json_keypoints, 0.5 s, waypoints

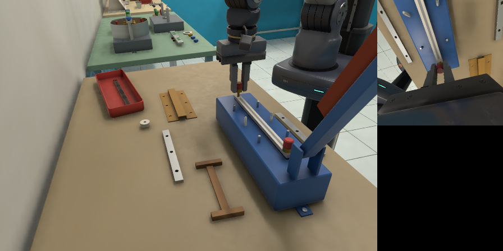R 477 0 110, 0 0 -100, 87 -49 0, 17. Base. Camera 983 391 399, -54 -65 -54, -74 67 -5
{"arm": {"points": [477.0, -0.3, 230.4, 460.5, 8.6, 110.5, 492.9, -9.5, 110.4]}, "base": [0.0, 0.0, 0.000]}

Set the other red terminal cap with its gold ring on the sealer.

{"arm": {"points": [477.2, 0.1, 215.2, 467.9, 4.8, 95.3, 485.4, -5.0, 95.2]}, "base": [-0.4, 0.2, 0.000]}
